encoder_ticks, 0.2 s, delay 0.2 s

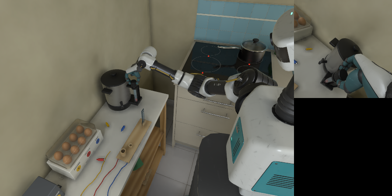R joints 30 42 79 40 -74 -2, 542 -524 218, -1 0 -100, 99 -10 -1, 29, tips 15 25 124, 24 69 126, 6 70 125, -10 41 57, -22 41 52. Torso joints 437. Base. Camera 218 337 945, 20 -70 -69, -97 -22 -6
2388,2526,2942,2499,1203,2023,29,15,25,124,24,69,126,6,70,125,-10,41,57,-22,41,52,437,0,0,2048

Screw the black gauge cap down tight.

2444,2370,2898,2024,1077,2550,14,16,36,122,23,62,124,6,62,123,-11,42,56,-22,42,51,437,0,0,2048
